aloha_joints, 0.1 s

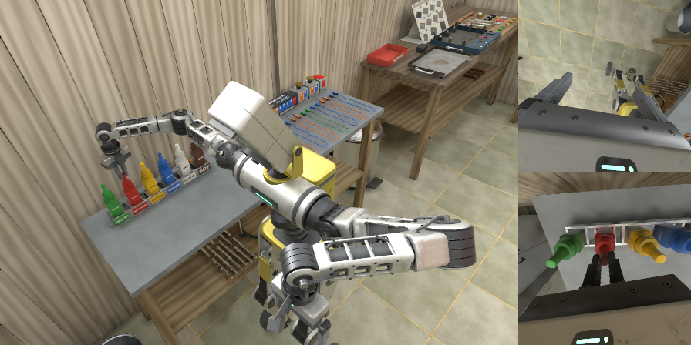R joints 45 94 -42 68 92 -93 54, 306 -661 203, 1 -1 -100, -98 -18 -1, 14. L joints 3 122 22 119 130 -94 35, 301 320 359, 0 0 -100, 0 -100 0, 110. Torso joints 480. Base. Camera 558 568 1095, -47 -60 -65, -74 67 -9
[0.051, 2.127, 0.377, 2.073, 2.262, -1.632, 0.619, 1.00, 0.777, 1.648, -0.734, 1.178, 1.603, -1.620, 0.945, 0.13, 0.480, 0.000, 0.000, 0.000]

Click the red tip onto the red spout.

[0.048, 2.134, 0.382, 2.070, 2.267, -1.633, 0.619, 1.00, 0.778, 1.637, -0.730, 1.172, 1.593, -1.636, 0.943, 0.00, 0.479, 0.000, 0.000, 0.000]
